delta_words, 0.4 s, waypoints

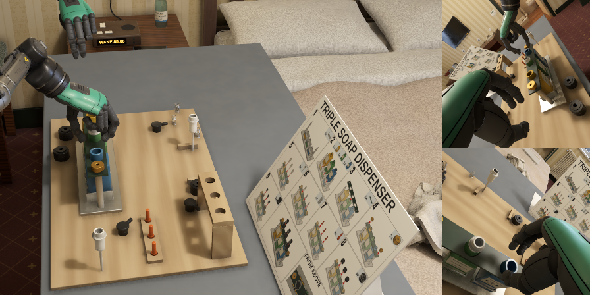R -238 742 1114, 4 100 -2, 98 -4 21, 31, tips 14 23 125, 24 70 125, 6 70 125, -10 40 66, -22 39 60. L -323 699 1416, 18 95 -25, -35 30 89, 28, tips 15 -25 124, 24 -68 125, 7 -68 125, -10 -40 66, -21 -39 60. Base. Camera 902, 2 56 82, 100 -4 0

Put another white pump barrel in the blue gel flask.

R right 27 down 7 near 148 tipaway 1 ccw 24 tipright 1 close 1t500500500i500500500m500500500r500501499l501501499 L right 0 tipaway 0 close 1t500500500i500500500m500500500r500500500l500500500 B500500500
